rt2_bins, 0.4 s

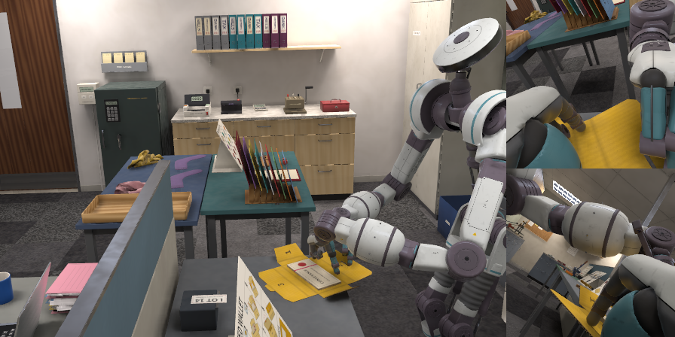R 494 19 808, 21 66 -72, 22 69 69, 15, tips 21 33 153, 23 83 155, 8 54 93. L 590 11 817, -22 -6 -97, -29 96 0, 85, tips 22 14 151, 22 -128 153, 9 -54 93. Base. Camera 1188 1667 1714, -19 -94 -28, -98 20 -3

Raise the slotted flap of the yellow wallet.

0 128 128 128 128 128 128 223 129 128 128 128 128 128 128 128 128 128 128 128 128 128 128 110 127 128 128 128 134 129 128 128 128 128 128 128
